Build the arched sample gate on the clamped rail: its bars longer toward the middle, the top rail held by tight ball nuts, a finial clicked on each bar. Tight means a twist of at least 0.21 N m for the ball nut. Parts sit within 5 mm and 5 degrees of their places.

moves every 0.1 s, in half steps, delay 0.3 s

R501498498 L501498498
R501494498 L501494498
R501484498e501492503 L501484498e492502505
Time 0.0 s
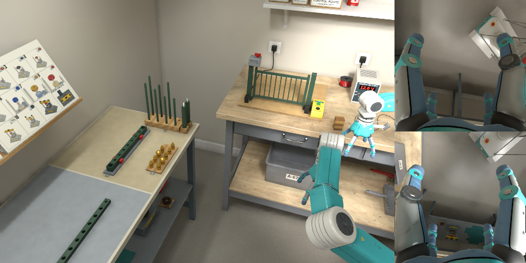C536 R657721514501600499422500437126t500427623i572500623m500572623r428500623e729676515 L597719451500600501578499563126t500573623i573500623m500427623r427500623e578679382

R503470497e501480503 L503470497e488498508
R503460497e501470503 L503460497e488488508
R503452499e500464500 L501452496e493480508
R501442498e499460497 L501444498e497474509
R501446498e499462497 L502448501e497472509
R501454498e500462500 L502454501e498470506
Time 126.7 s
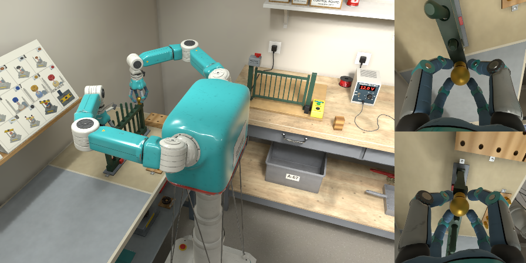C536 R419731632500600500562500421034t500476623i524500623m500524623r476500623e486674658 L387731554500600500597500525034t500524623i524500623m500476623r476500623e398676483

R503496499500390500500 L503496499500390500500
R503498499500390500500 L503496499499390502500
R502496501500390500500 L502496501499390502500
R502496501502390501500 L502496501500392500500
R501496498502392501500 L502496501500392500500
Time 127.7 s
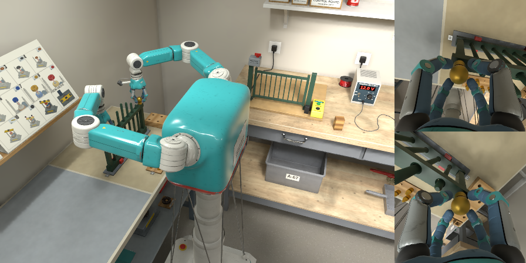C536 R419730632500600501541500591035t500476623i524500623m500524623r475500623e486676658 L387730554500600500434500575035t500525623i524500623m500476623r475500624e398673483

R500496500503390499500 L502496501498390499500
R503496499501392498500 L503498499497392501500
R503496499500392500500 L503496499499392502500
R503496499500390500500 L502496501499390502500
R501496498502390501500e500498500 L502496501499390502500
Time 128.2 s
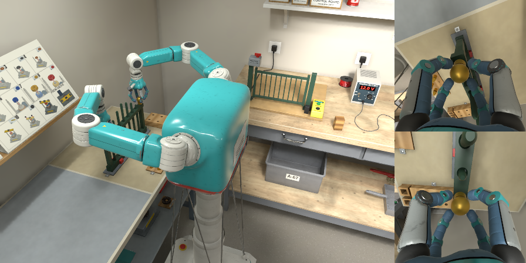C536 R418730632500600500444500583035t500476623i524500623m500524623r475500623e486677658 L387730554500600500402500483035t500525623i524500623m500476623r475500624e399672483

R500498500502390501500 L503498499500390500500e501498498
R500496500501400498500e499496497 L503496499500400500500
R503496499501438498500 L501498498500440500500
L500494500499480502500
hold
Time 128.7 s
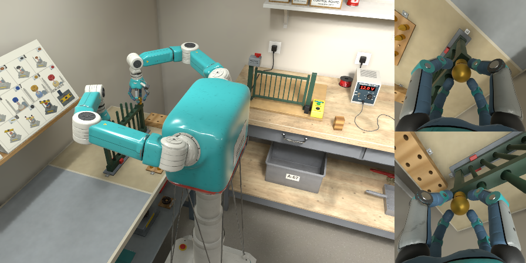C536 R419731632500600500400500497035t500476623i524500623m500524623r475500623e486677658 L387731554500600500462500407035t500525623i524500623m500476623r475500624e399669484

L503498499500500500500
hold
hold
hold
L501496498
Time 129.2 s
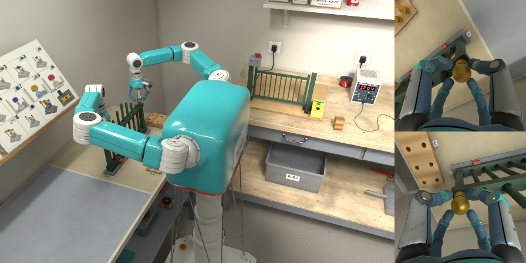C536 R419730632500600500402500479035t500476623i524500623m500524623r475500623e486676658 L387730554500600500479500402035t500525623i524500623m500476623r475500624e399670484

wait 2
L503498499
Rt500501500i499500500r501500500 Lt500499500i499500500m500501500r502500500
R502498501500502500500t500505500i494500500m500495500r505500500 L503498499500502500500t500495500i495500500m500506500r506500500
R502498501500504500500 L501498498500506500500
R503498499500508500500t500505500i494500500m500495500r505500500 L503496499500508500500t500495500i495500500m500506500r506500500
R503496499500508500500t500505500i494500500m500495500r506500500 L502496501500508500500t500500499i495500500m500506500r506500500
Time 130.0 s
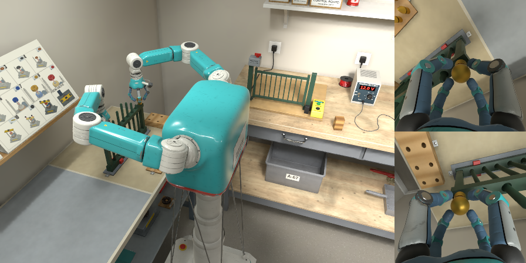C536 R418730632500600500402500479035t500476623i524500623m500524623r476500623e486676658 L387730554500600500479500402035t500525623i524500623m500476623r476500624e399670484

R503496499500534500500t500501499i497500498m500498499r503500499 L502496501500534500500t500498499i498500499m500502499r503500499
R501496498499574502500t500508496i487500493m500487494r513500494 L503498499500574500500t500491496i488500494m500512494r513500493
R501498498499602502500t500514492i478500487m500478488r522500488 L503498499501600498500t500484493i479500489m500520489r521500488
R503496499499608502500t500518490i474500484m500474485r526500484 L503496499503608499500t500481490i474500485m500525485r526500484
R503494499500610500500t500517491i475500485r525500485 L503496499502610501500
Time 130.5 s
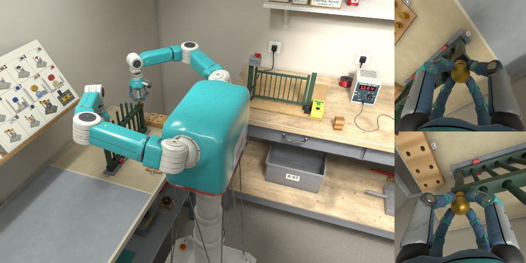C536 R419730632500600500400500492027t500480624i519500624m500521624r480500624e486676658 L387730554500600500466500406027t500522623i520500624m500481624r481500625e399670484

R502494501500610500500 L503496499502610501500
R502494501499608502500 L502494501500608500500
R503494499499610502500e504492501 L503494499501610498500
R503494499499610502500 L503494499501610498500
R501494498499610502500 L503496499502610501500
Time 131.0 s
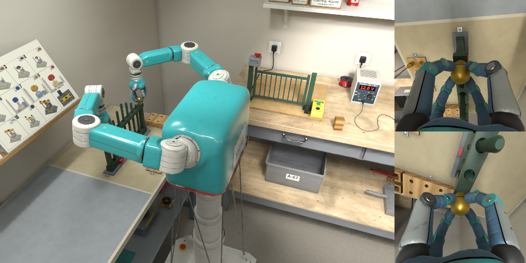C536 R418731632500600500438500578023t500482622i518500623m500519623r481500623e486676658 L387731554500600500403500475023t500519623i519500623m500483623r482500623e399673483

R503496499499610502500 L503496499502608501500
R503496499497610501500e501488498 L503496499501608498500
R503496499497610501500 L503496499501610498500
R503494499500610500500 L503494499501610498500
R503494499500608500500 L503494499500608500500
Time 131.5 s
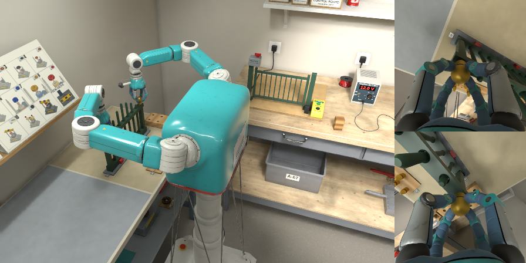C536 R418730632500600500534500594023t500482622i518500623m500519623r481500623e486675658 L387731554500600500428500569023t500519623i519500623m500483623r482500623e398674483

R503494499499610502500 L503496499502610501500
R503494499499610502500 L503496499503610499500
R503494499500608500500 L503494499501608498500
R501494498500610500500 L503496499501610498500
R503496499499610502500 L503496499501610498500
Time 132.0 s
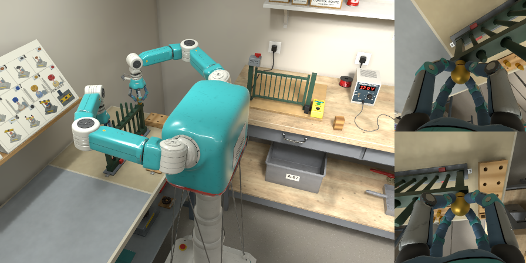C536 R418731632500600500598500520023t500482622i518500623m500519623r481500623e486673658 L387731554500600500521500598023t500519622i519500623m500483623r482500623e398676483

R503496497499610502500 L503494499500608500500
R503494499498610499500e501488498 L504496500500610500500
R503494499498610499500 L503496499501610498500
R503494499499610502500 L503494499501610498500
R503496499499608502500 L503494499500608500500
